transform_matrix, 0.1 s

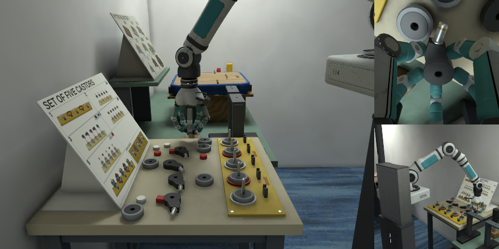R 526 -325 56, 0 0 -100, 89 -46 1, 47, tips 0 -33 146, 29 -8 145, 18 24 145, -20 26 146, -24 -8 143. Base. Camera 662 682 399, -12 -94 -31, -99 13 -4
matrix: 0.461 0.888 0.005 0.526 0.888 -0.461 -0.003 -0.325 -0.001 0.006 -1.000 0.056; gripper: 0.047; thumb: 0.000 -0.033 0.146; index: 0.029 -0.008 0.145; middle: 0.018 0.024 0.145; ring: -0.020 0.026 0.146; little: -0.024 -0.008 0.143
base: 0.000 0.000 0.000

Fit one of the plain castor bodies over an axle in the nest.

matrix: 0.207 0.978 0.004 0.499 0.978 -0.207 -0.002 -0.312 -0.001 0.005 -1.000 0.073; gripper: 0.033; thumb: 0.000 -0.025 0.143; index: 0.020 -0.009 0.142; middle: 0.013 0.018 0.142; ring: -0.013 0.018 0.142; little: -0.023 -0.007 0.142
